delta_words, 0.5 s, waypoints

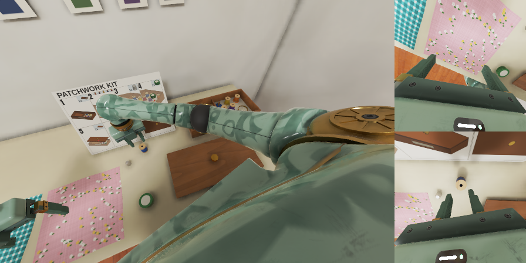R -263 495 299, 0 100 1, 82 -1 57, 38. L -427 433 -1, 0 100 0, 81 0 59, 110. Base. Head -36 54. Camera 592, 0 81 58, 100 0 0

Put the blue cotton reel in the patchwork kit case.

R down 15 away 3 tipaway 0 open 24 L right 0 tipaway 0 B500500500 E499499
